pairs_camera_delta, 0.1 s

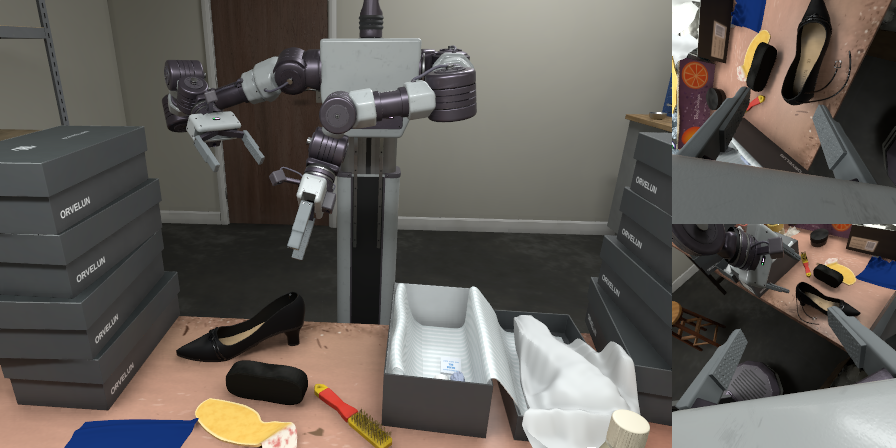R -218 -140 1040, 56 74 -37, -73 22 -65, 104. L -77 51 905, -27 92 -28, 0 29 96, 79. Camera 1298, 0 -94 -35

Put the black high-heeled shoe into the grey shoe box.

R: position x=+0 y=+0 z=+0 rotation rx=-0.1 ry=+0.0 rz=+0.0 | L: position x=-30 y=+36 z=+20 rotation rx=-0.9 ry=+4.7 rz=-2.6
